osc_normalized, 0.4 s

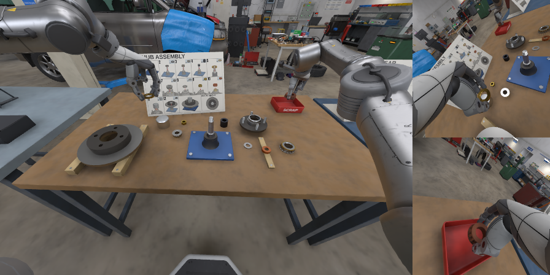R 877 -440 78, 0 0 -100, 74 -67 0, 50, tips 13 15 134, 26 81 136, 7 82 136, -11 47 60. L 577 213 210, 0 0 -100, -82 57 0, 29, tips 14 -25 134, 26 -71 136, 6 -70 135, -11 -47 60. Base. Camera 139 3 414, 74 2 -67, 3 -100 0

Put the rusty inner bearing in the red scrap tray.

[-0.004, 0.005, -0.030, 0.000, 0.000, 0.000, 0.32, -0.003, -0.002, 0.006, 0.000, 0.000, 0.000, 0.000, 0.000, 0.000, 0.000, 0.000, 0.000, 0.000, 0.000, 0.000, 0.000, 0.000, 0.000, 0.72, 0.000, 0.000, 0.000, 0.000, 0.000, 0.000, 0.000, 0.000, 0.000, 0.000, 0.000, 0.000, 0.000, 0.000, 0.000]
